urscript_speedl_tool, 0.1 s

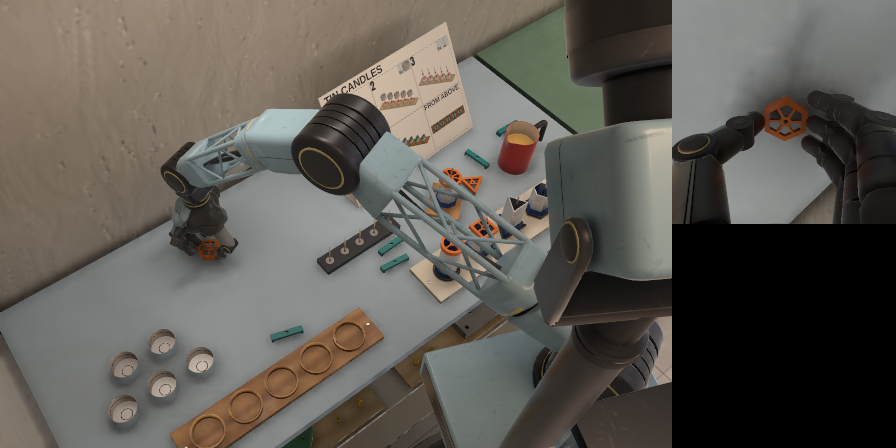R -292 1307 869, 0 100 0, -88 0 48, 47, tips 0 -34 175, 30 34 178, 0 36 178, -30 34 178. Base. Camera 1349, 0 81 58, 100 0 0

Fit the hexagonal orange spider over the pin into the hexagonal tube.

speedl(in_tool([-0.124, -0.154, -0.113, -0.01, -0.01, 0.04]), a=5)
rq_move(202)
set_thumb([0.000, 0.000, 0.000])
set_index([0.000, 0.000, 0.000])
set_middle([0.000, 0.000, 0.000])
set_ring([0.000, 0.000, 0.000])
set_base([0.000, 0.000, 0.00])
